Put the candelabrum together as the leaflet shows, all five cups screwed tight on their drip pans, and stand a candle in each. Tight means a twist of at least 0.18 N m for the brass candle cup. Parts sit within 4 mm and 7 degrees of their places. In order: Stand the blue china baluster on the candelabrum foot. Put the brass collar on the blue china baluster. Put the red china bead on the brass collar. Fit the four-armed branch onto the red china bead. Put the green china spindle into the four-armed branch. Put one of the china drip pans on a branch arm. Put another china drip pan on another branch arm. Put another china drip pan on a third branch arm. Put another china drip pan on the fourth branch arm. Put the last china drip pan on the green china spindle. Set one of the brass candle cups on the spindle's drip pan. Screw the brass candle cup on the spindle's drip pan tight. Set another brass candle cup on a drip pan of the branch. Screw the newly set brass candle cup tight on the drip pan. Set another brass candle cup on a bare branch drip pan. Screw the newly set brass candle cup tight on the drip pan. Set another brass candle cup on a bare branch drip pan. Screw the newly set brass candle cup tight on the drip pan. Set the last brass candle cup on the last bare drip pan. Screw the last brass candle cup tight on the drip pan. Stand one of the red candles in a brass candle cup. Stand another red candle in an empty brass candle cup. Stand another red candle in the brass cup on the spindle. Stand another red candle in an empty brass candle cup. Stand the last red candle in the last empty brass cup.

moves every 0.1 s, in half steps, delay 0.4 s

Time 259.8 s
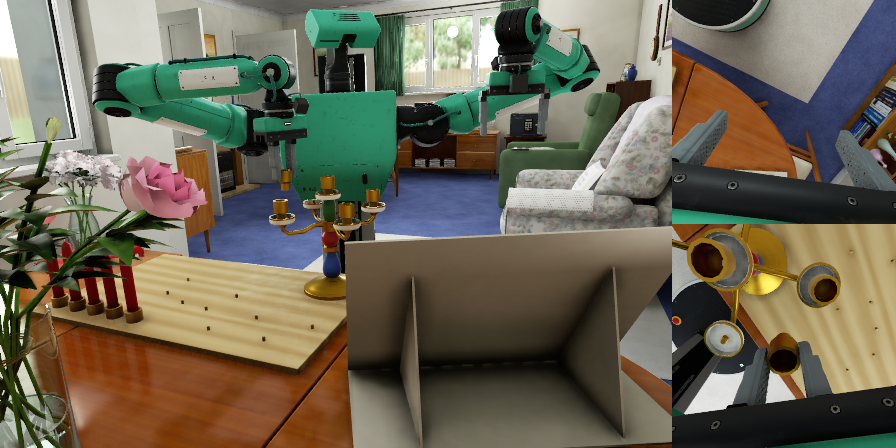C516 R473546506499600499435499424029e380496522 L597529507500600501599500489110e659494573

R512514523500478500500
R503506510500492500500
hold
hold
R498502501
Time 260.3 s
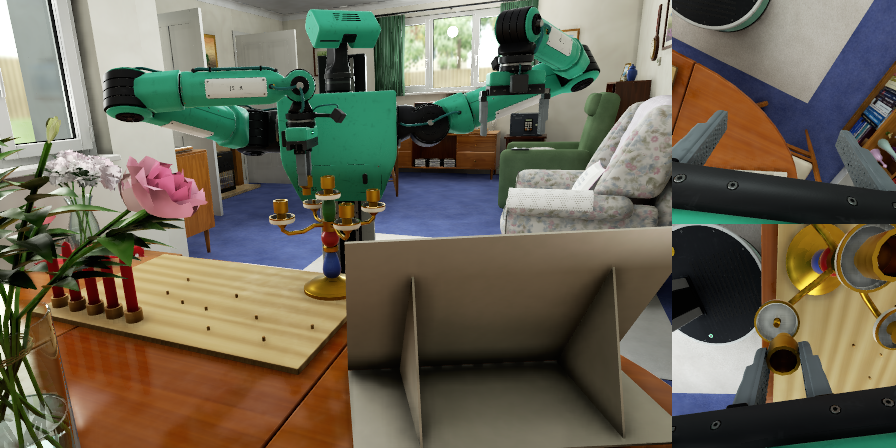C516 R482552520500600500483500401029e389498515 L597529507500600501599500489110e659493573

R501504502
R505504502499502498500
R507504501
R509504500
R509506500
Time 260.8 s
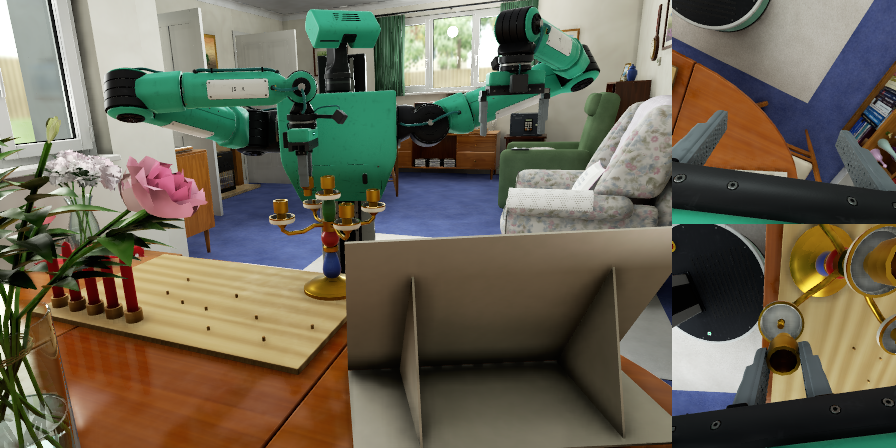C516 R482553520500600500485500401029e390499514 L597529507500600501599500489110e659493573

R507506501
R505508502
R501510502
R499510503
R499510503
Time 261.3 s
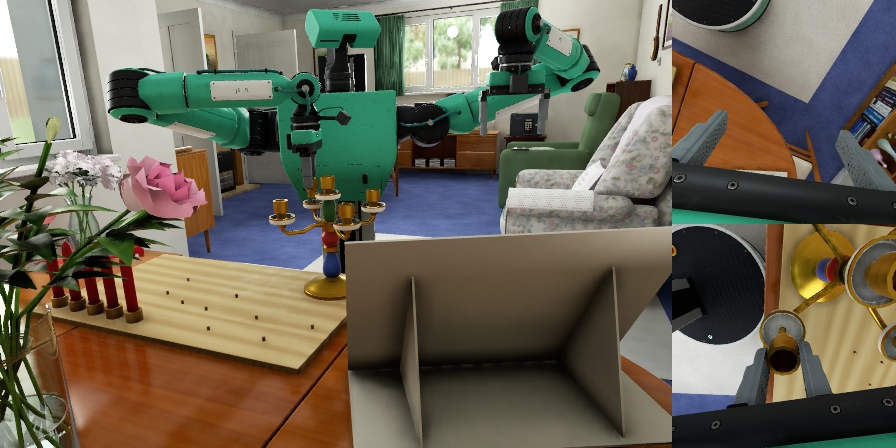C516 R485553520500600500484500401029e392499513 L597529507500600501599500489110e659493573

R499512503
R498512501
R496512502
R496510502
R498506501
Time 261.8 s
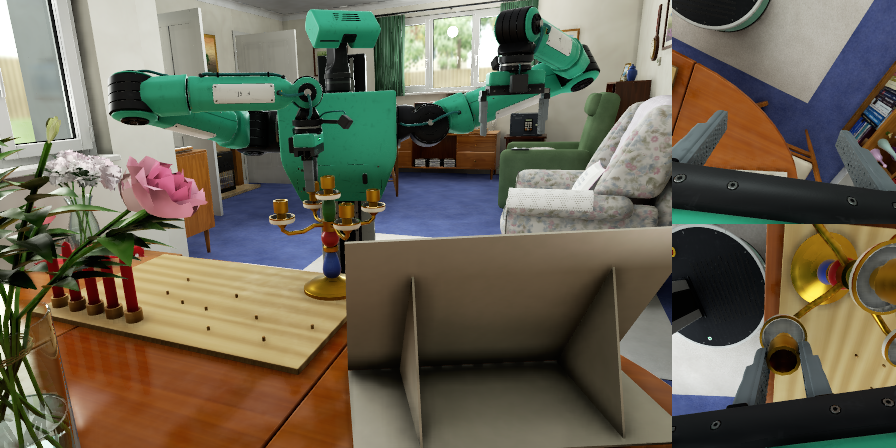C516 R486556520500600500484500401029e393500512 L597529507500600501599500489110e659493573

hold
hold
R498506501500550500500e501480506
R498506501500598500500
R498506501500620500500e502460512
R497506499500622500500
